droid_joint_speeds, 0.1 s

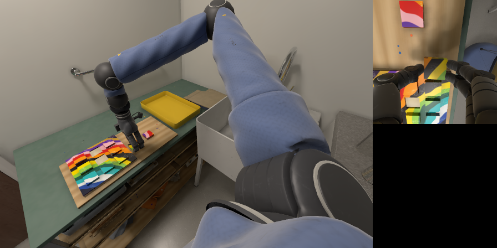R joints 116 38 -119 121 -69 10 -13, 651 -181 79, 0 0 -100, -100 -6 0, 45, tips 0 -34 176, 15 34 178, -15 34 178. Torso joints 550. Head -42 40. Camera 118 -63 615, 57 -51 -65, -67 -74 0

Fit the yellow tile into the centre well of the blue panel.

[-0.05, -0.41, 0.06, -0.26, 0.08, 0.09, 0.18, 0.80, 0.000, 0.000, 0.000, 0.000, 0.000, 0.000, 0.000, 0.000, 0.000, 0.014, 0.00, 0.00]
